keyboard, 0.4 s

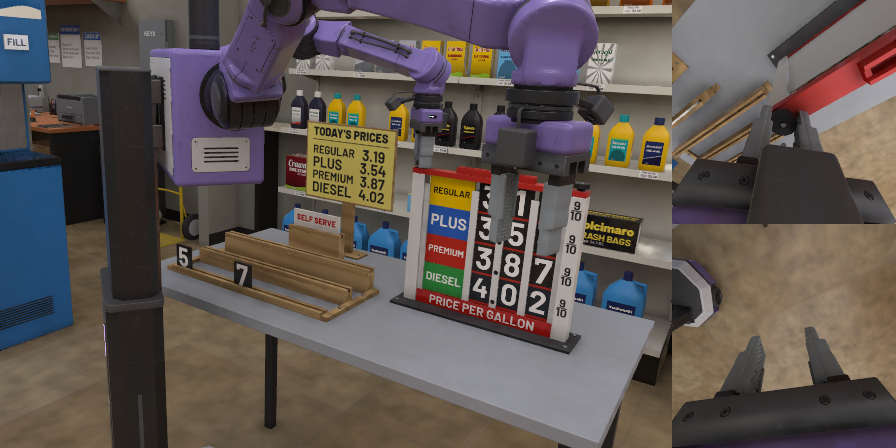R 206 167 604, 0 100 0, 65 0 -76, 47. L 211 211 1378, 0 100 0, 16 0 -99, 28. Base. Camera 558, 1 26 97, 100 -4 0

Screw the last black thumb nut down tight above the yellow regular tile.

L> e31 x10
